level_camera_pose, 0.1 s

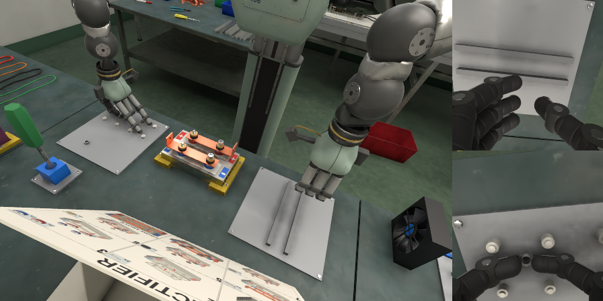R -283 509 602, 0 100 -1, 89 -1 -45, 8, tips 0 -15 129, 23 96 134, 0 11 130, -23 97 134. L 240 397 304, -1 100 1, 40 0 92, 13, tips 0 16 145, 23 -15 146, 0 -15 147, -23 -15 147. Base. Camera 517, 9 72 69, 99 -12 0
R429627400500600499589499455008t500500500i500500500m500500500r500500500 L560599326499600501540500592013t500500500i500500500m500500500r500500500 B500500500

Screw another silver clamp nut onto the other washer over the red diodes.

R429627401500600500589500455000t500502500i500494504m500497499r500498502 L560599326499600501540500592014t500501500
